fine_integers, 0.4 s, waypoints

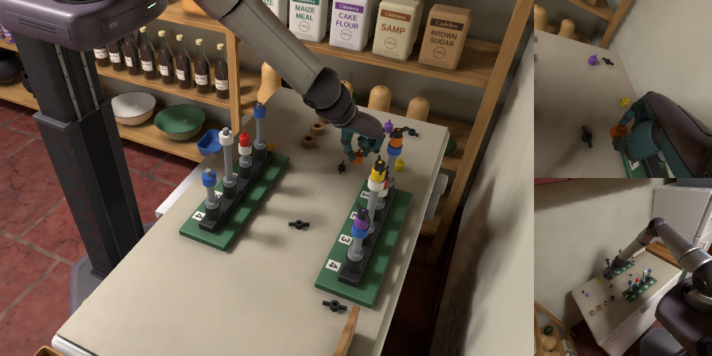R 650 148 82, 2 2 -100, 65 76 3, 8, tips 15 31 124, 15 64 125, 7 43 69, -10 40 61, -21 40 55. Base. Camera 870 -681 739, -36 66 -66, 88 48 0
65020,14783,8179,10795,29403,423,779,1512,3092,12362,1515,6407,12469,679,4334,6902,-982,4039,6094,-2123,3980,5532,0,0,0

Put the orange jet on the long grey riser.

60282,13140,18256,13497,28222,421,0,1598,3906,12147,1693,5600,12234,681,4337,6511,-979,4136,5731,-2129,4086,5268,-17,-1,-1
